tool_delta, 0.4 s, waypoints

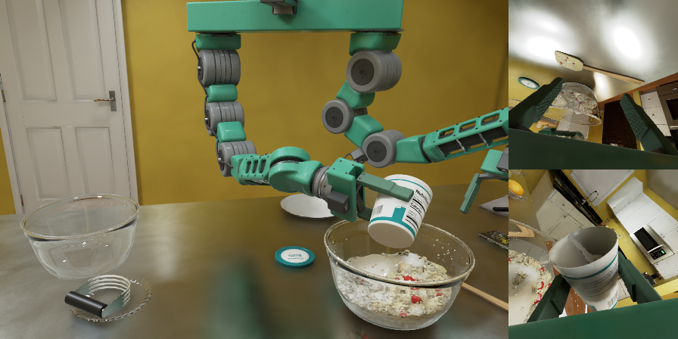R 257 266 633, 77 11 -63, -19 -90 -38, 68. L 508 346 800, -45 84 -30, 56 0 -83, 104. Base. Camera 488, 0 29 96, 100 0 0

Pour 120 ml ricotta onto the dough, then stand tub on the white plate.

R498501500503500512492 L500500500 B500500500
